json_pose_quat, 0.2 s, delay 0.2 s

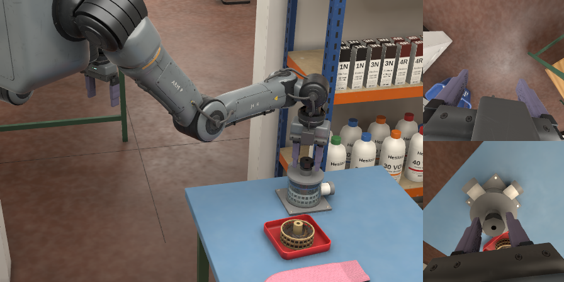R 557 -402 119, 0 0 -100, 36 -93 0, 47. L 515 312 110, 0 0 -100, 0 -100 0, 94. Base. Camera -739 -1063 975, 70 53 -49, 61 -79 2
{"right": {"position": [0.557, -0.402, 0.119], "rotation": [0.000, 0.983, 0.182, -0.002], "gripper": 0.047}, "left": {"position": [0.515, 0.312, 0.110], "rotation": [0.000, 1.000, 0.000, 0.000], "gripper": 0.094}, "base": [0.000, 0.000, 0.000]}

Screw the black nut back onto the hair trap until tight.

{"right": {"rotation": [-0.002, 0.808, 0.589, -0.001]}, "left": {"position": [0.515, 0.311, 0.110]}}
